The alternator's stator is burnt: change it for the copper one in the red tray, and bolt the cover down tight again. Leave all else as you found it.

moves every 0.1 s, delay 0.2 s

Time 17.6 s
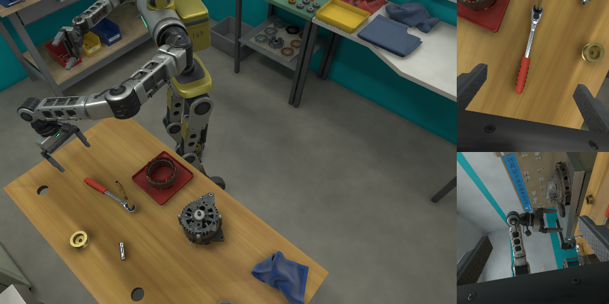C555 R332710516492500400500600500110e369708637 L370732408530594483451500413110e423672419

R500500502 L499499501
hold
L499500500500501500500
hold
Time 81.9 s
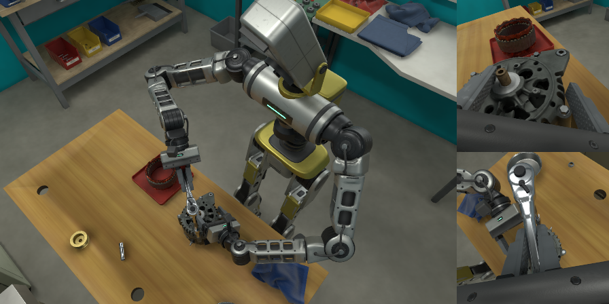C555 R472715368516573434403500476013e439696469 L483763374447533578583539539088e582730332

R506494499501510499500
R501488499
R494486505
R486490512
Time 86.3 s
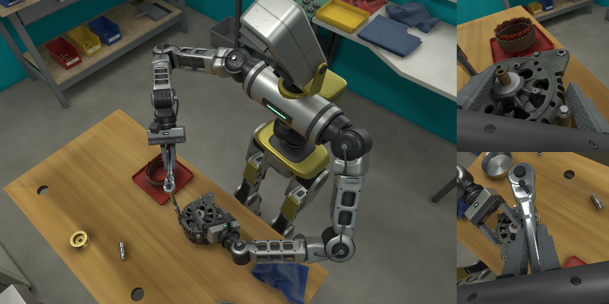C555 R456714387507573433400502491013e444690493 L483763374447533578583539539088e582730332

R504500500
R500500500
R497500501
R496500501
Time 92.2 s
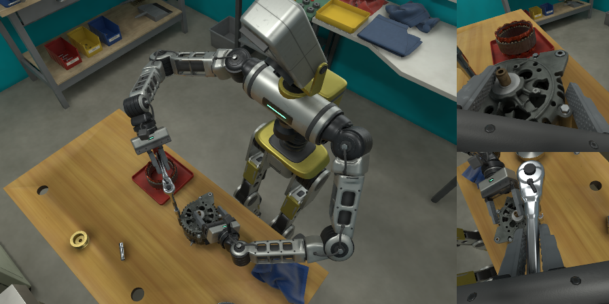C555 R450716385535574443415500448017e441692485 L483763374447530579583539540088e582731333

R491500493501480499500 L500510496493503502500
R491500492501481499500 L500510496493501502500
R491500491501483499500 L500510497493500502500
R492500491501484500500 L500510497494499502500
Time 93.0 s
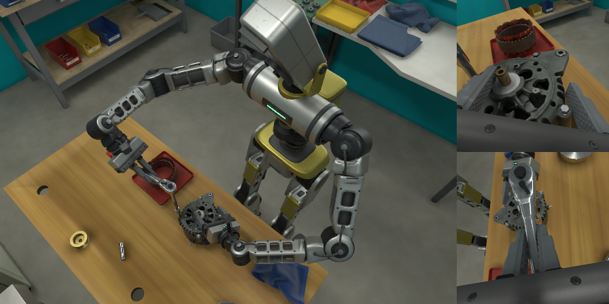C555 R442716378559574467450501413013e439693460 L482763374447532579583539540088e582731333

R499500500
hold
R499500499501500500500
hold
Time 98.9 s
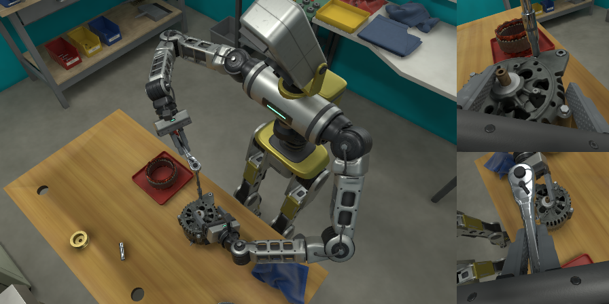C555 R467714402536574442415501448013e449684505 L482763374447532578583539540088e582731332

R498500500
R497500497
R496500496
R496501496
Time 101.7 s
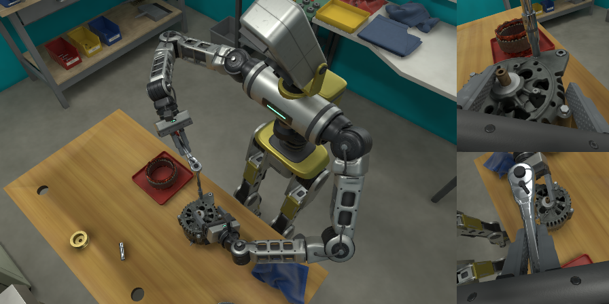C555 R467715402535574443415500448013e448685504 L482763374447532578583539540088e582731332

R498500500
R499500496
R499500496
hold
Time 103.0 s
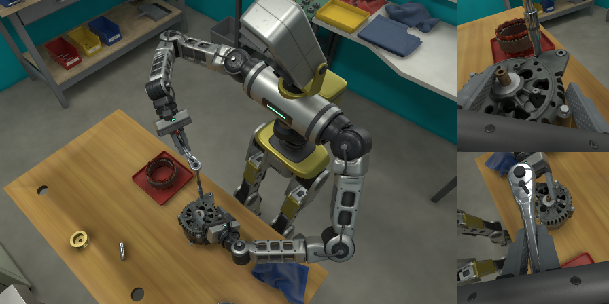C555 R467714403536574443415501447013e449685505 L482763374447532578583539540088e582731332

R499501499
R502501501
R504501502
R503501502
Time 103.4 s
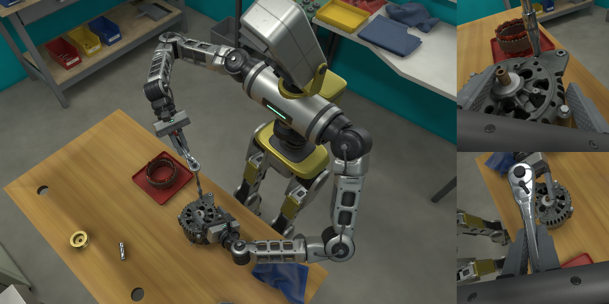C555 R466714402536575444415502447013e448685504 L482763374447532578583539540088e582731332

R499501502
R495501501
R493501500
hold
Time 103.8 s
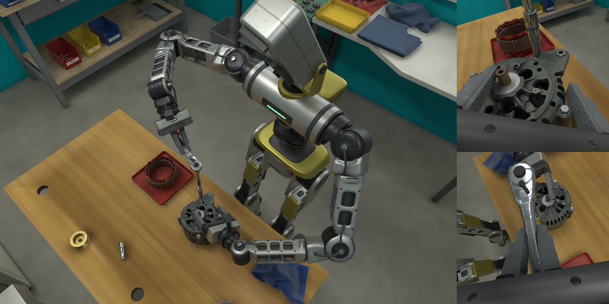C555 R467715403535574443415500448013e449684505 L482763374447532578583539540088e582731332

R498500499
R501500499
R502500499
hold
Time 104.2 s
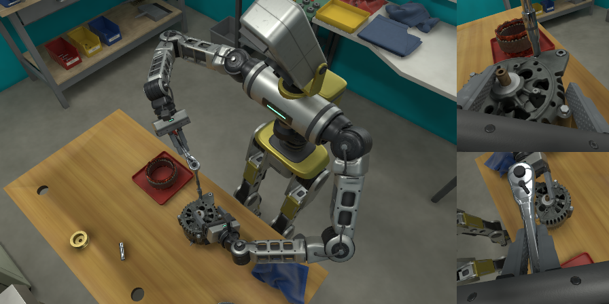C555 R466715403537574444415502447013e449685505 L482763374447532578583539540088e582731332

R499501499
hold
hold
hold
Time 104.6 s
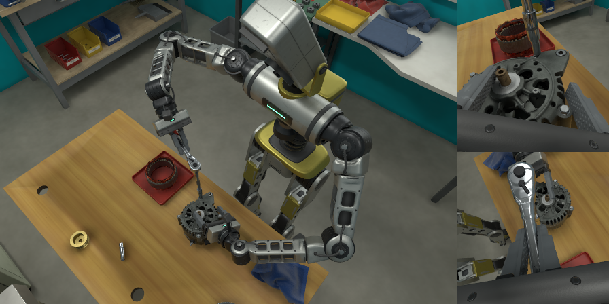C555 R466715403536575444415501447013e449685505 L482763374447532578583539540088e582731332

hold
R499502500
R498502500500499500500
R495502497501493500500
R492502494501485500500e489507479
R491502492501482501500e487509473
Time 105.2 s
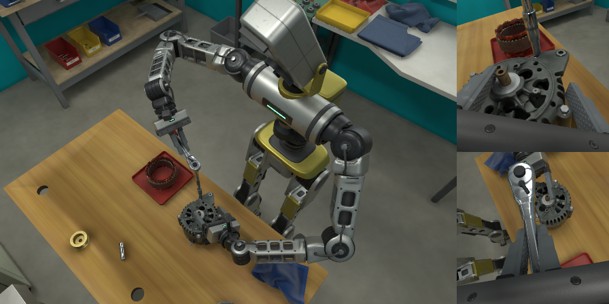C555 R466715403537574444416501446013e449685505 L482763374447532578583539540088e582731332

R491502492501483501500
R495502495500490501500
R498502497
hold
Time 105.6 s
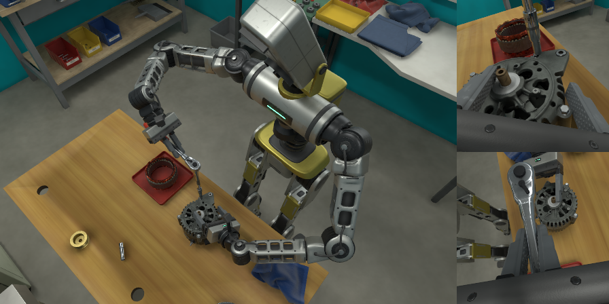C555 R462715400550574455432502427013e444689495 L482763374447532578583539540088e582731332

R499501499501500501500
hold
hold
hold
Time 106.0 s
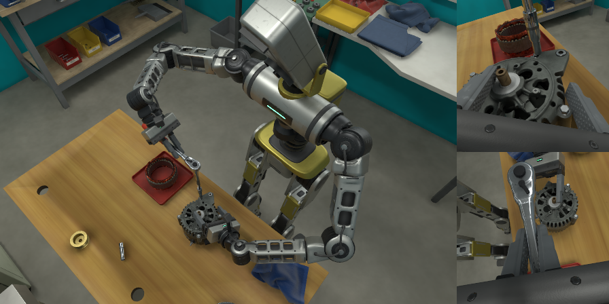C555 R462715400550574456433502426013e444689494 L482763374447532578583539540088e582731332

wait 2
R496501495500492501500
R493501491500484501500
R493501489501482501500
R494501490500483501500
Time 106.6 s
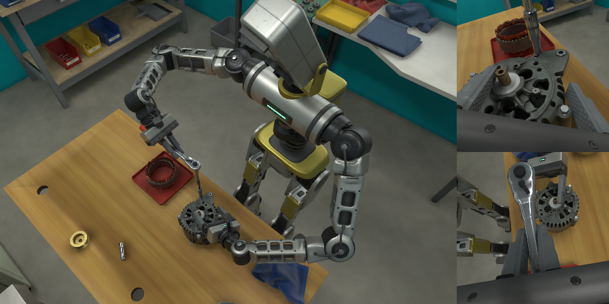C555 R461715399554574460439501421013e443690492 L482763374447532578583539540088e582731332

R496501494500490501500
R498501497500497501500
hold
hold
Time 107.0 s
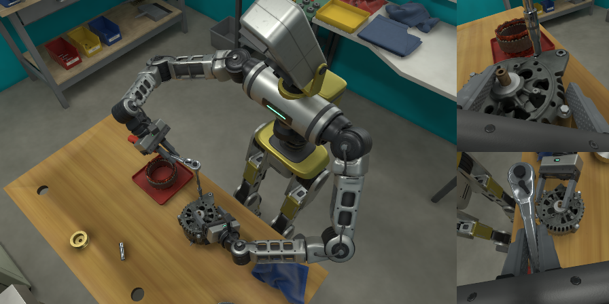C555 R459715396561574471456502410013e440693480 L482763374447532578583539540088e582731332

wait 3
R497501494500492501500
R495501490500485501500
R495501487500482501500
R496501489500483501500
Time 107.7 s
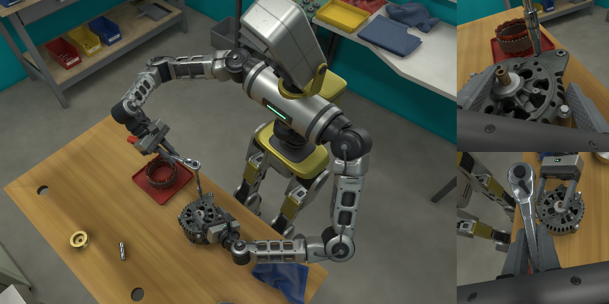C555 R459715396561574472457501410013e439693477 L482763374447532578583539540088e582731332

R498501493500490501500
R499501497500497501500
hold
hold
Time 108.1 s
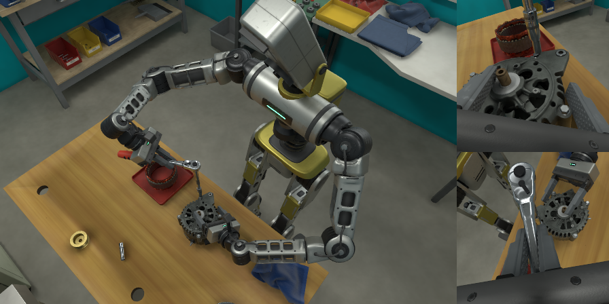C555 R458715391566574489482502402013e438693464 L482763374447532578583539540088e582731332

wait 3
R499501494500492501500
R498501489500485501500e500492473
R499501487500482501500e500486468
R499501488499483501500e501485472
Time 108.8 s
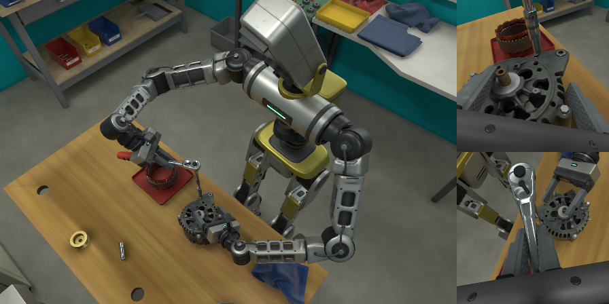C555 R458715390567574492487501401013e438693462 L482763374447532578583539540088e582731332

R500501492499489501500
hold
hold
hold
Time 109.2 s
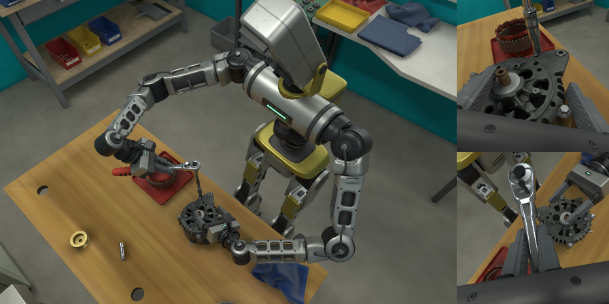C555 R457715386567574507509502400013e439688450 L482763374447532578583539540088e582731332

R499501499
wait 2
R499501500500502501500
R499501504500508501500e497498517
R499501508499515501500e495495532
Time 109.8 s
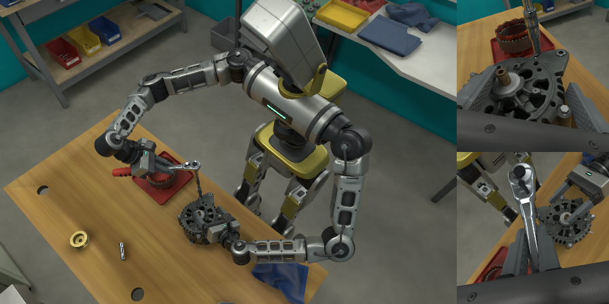C555 R457715386567574508510501401013e439688450 L482763374447532578583539540088e582731332

R500501511499518501500e496497538
R500501510500518501500e498498536
R501501510500518501500
R502501510500518500500
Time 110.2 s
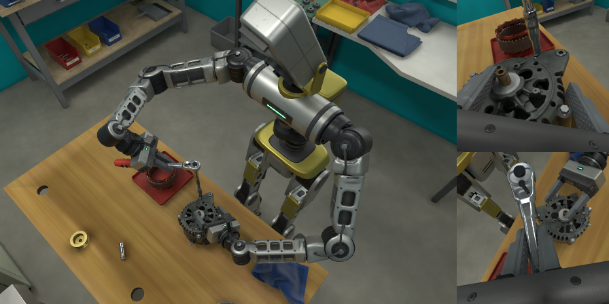C555 R457715389567574497495501400013e437687461 L482763374447532578583539540088e582730333

R503501510500518500500
R504501509501517500500
R505501509501517501500
R505501509501517501500
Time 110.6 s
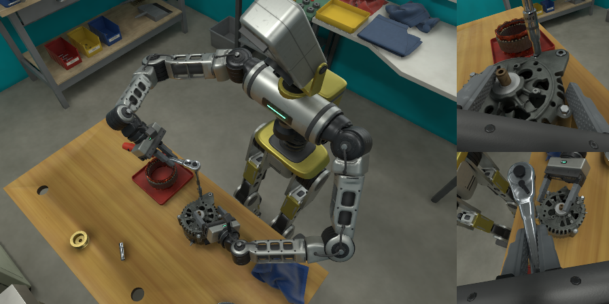C555 R459715394563574477464501407013e438687476 L482763374447532578583539540088e582731332

R505501509501517500500
R506501508501518500500
R507501508501518500500
R506501506500515500500
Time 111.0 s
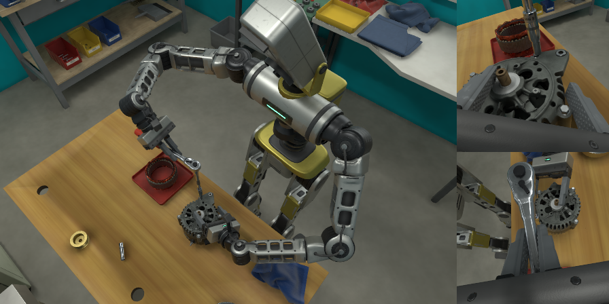C555 R461715398556574463444501417013e441685490 L482763374447532578583539540088e582731332

R500501500501502500500
R495501494501488500500
R492501491501482500500
R493501491500482501500
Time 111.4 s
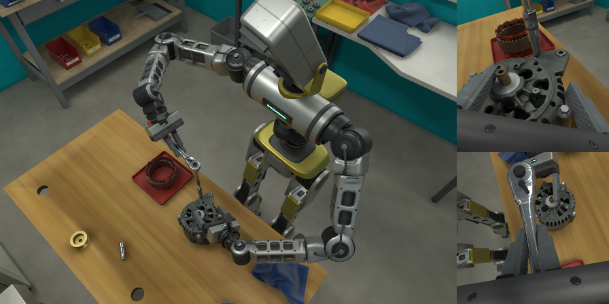C555 R463715401546574452427501432013e445683498 L482763374447532578583539540088e582731332

R495501494500489501500
hold
hold
hold
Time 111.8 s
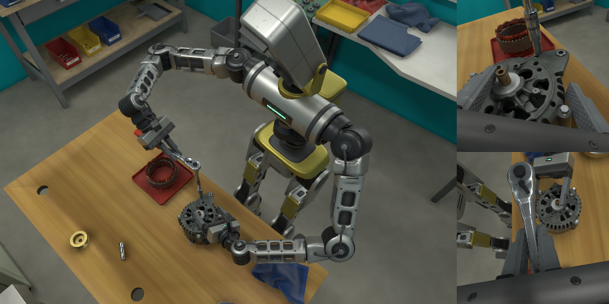C555 R461715398557574464445502416013e441686487 L482763374447532578583539540088e582731332

hold
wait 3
R499497499
R499494499
R500489500500501501500
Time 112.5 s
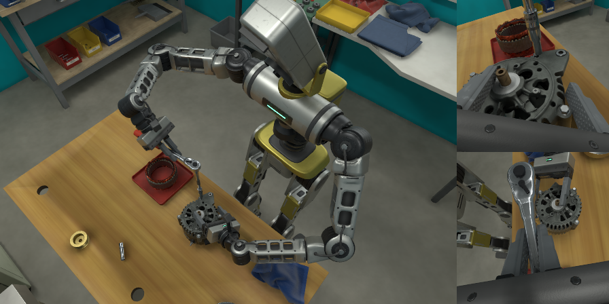C555 R461715398557574464445501417013e441686488 L482763374447532578583539540088e582731332

R501488501500503500500
R504492502500507499500
R506496503500511499500
R507498505500514499500
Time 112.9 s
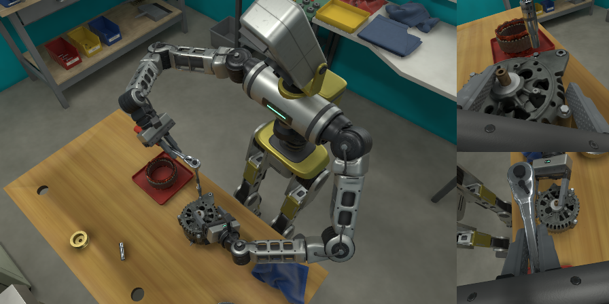C555 R461711398554575462442501419013e441685488 L482763374447532578583539540088e582731332

R507498506500516500500
R507499506500516500500
R507500505500514499500
R505500504500512499500
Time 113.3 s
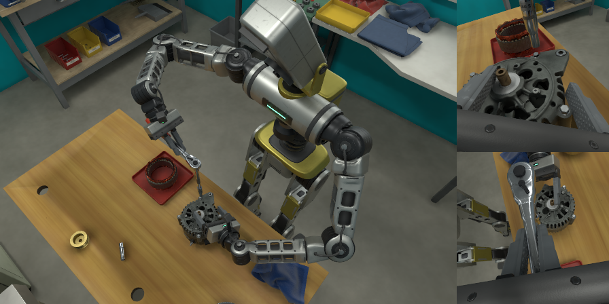C555 R464711400544575451425501434013e444683497 L482763374447532578583539540088e582731332

R503501504500509500500
R502505502
R501508500500501499500
hold
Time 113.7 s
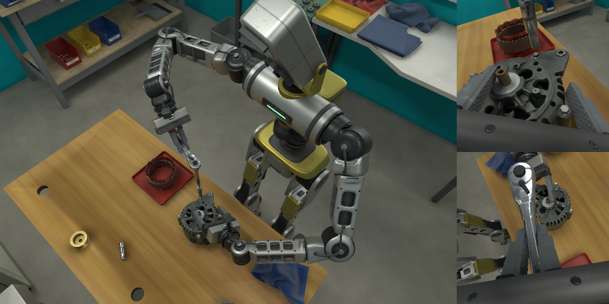C555 R467711402536575444415501447013e448681504 L482763374447532578583539540088e582731332

R499501500
hold
hold
hold
hold
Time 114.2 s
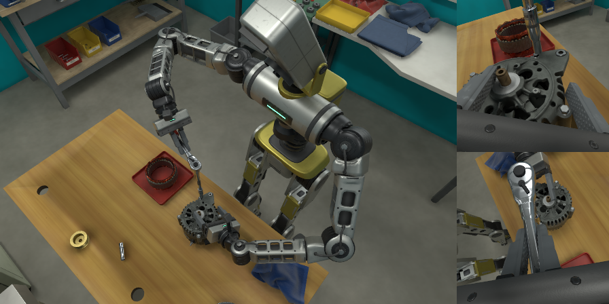C555 R467713402536575444415502447013e448681504 L482763374447532578583539540088e582731332

hold
hold
R499499500500501500500
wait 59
R499500498500500501500
R498501497501500502500
R499501498
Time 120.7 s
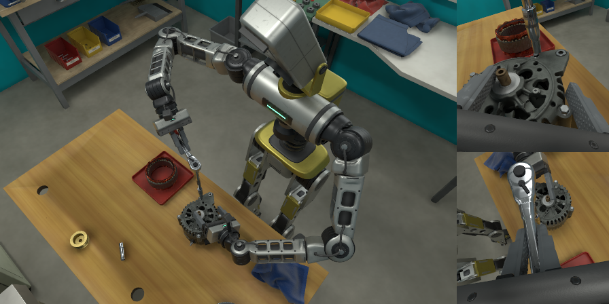C555 R467713402535575444415501448013e448681505 L482763374447532578583539540088e582731332

R500501499
R500502500
R499502501
hold
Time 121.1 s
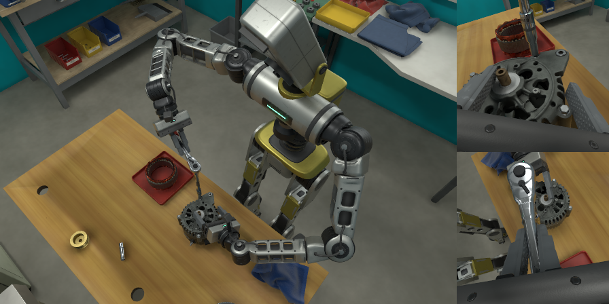C555 R467714402534576445415500448013e447681503 L482763374447532578583539540088e582731332

hold
hold
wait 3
R499501501
R499501503
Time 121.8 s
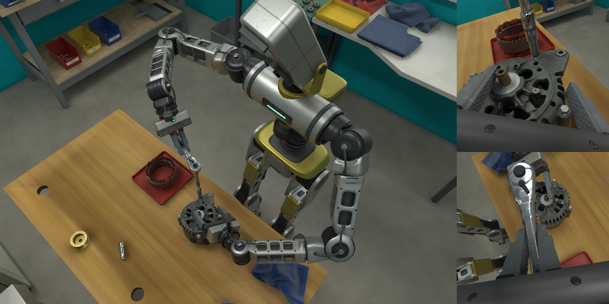C555 R467714402534576444415500448013e448681504 L482763374447532578583539540088e582731332

R500500504
hold
R498500499
R497500496
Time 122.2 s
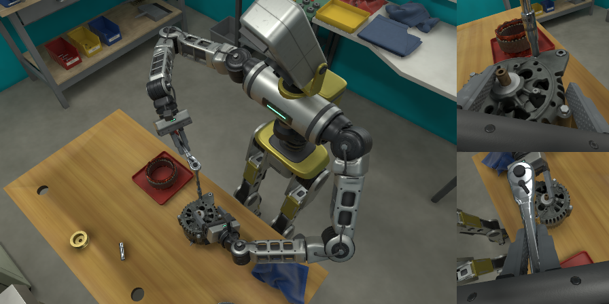C555 R467715403534575444415500448013e449681505 L482763374447532578583539540088e582731332

R497500495
R498499495
R500500498
R502500500499500501500
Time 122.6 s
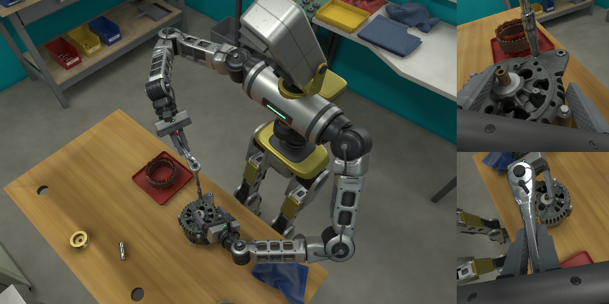C555 R466715402535576445415501448013e448681504 L482763374447532578583539540088e582731332

R503500502
R503500502
R500500500
R497500499
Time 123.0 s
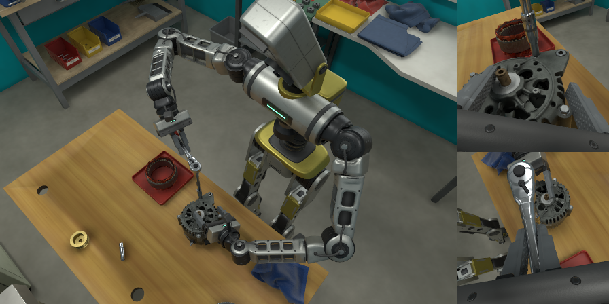C555 R467715402534576445415500448013e448681504 L482763374447532578583539540088e582731332

hold
hold
R499500499
hold
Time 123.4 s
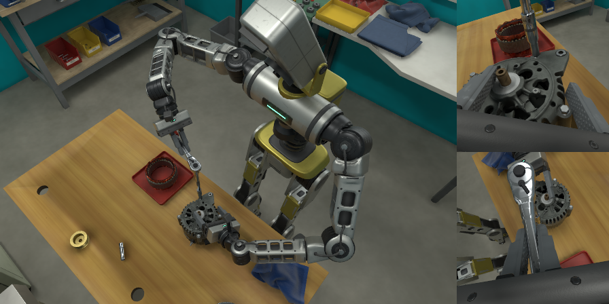C555 R467715402534576445415500448013e448681504 L482763374447532578583539540088e582731332

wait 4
R499501499500499500500
R496501497500493500500
R492501494500485500500
R491501492500482500500
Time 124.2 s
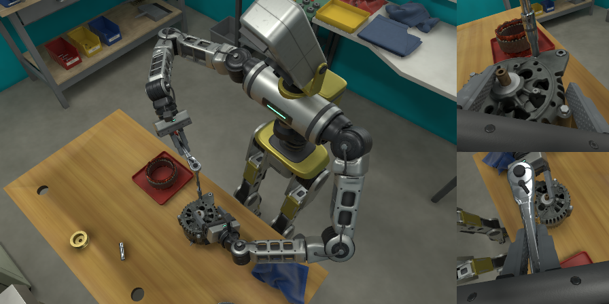C555 R466715402535576445415500447013e448681504 L482763374447532578583539540088e582731332

R492501492500483500500
R496501494500489500500
hold
R500501499
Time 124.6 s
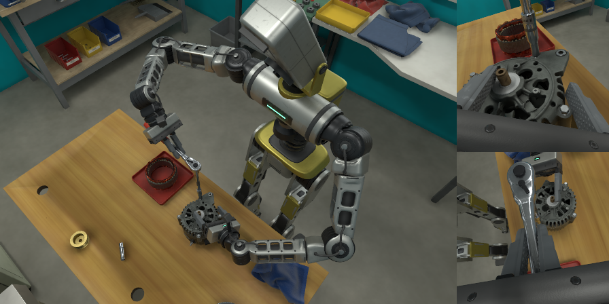C555 R463715399548576456432500427013e444685495 L482763374447532578583539540088e582731332

hold
hold
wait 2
R497501495500493500500
R494501492500485500500
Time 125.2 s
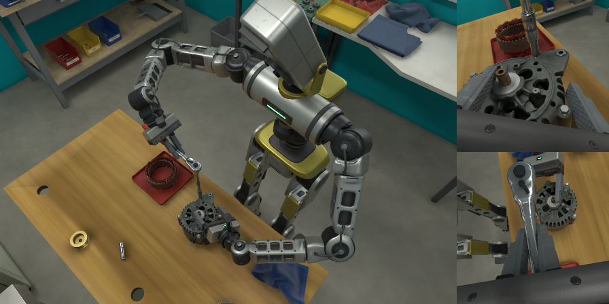C555 R463715399548576456433500426013e443685494 L482763374447532578583539540088e582731332

R493501489500481500500
R494501490500483500500
R496500493500490500500
hold
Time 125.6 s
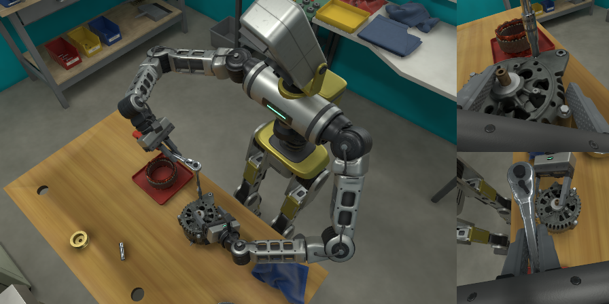C555 R460715396557576468450500413013e440687485 L482763374447532578583539540088e582731332

R500500499
hold
hold
hold
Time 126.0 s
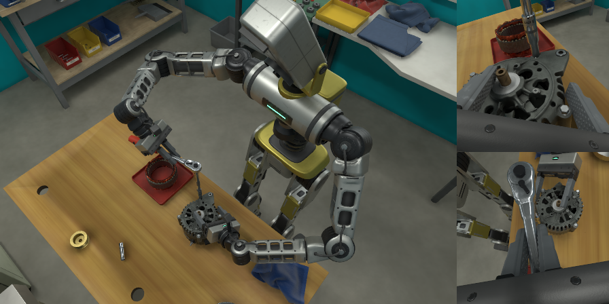C555 R460715395558576471455501411013e439688481 L482763374447532578583539540088e582731332

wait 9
R502501503499507500500
R504502507499515500500
R506501509499519500500
R506501508500519499500
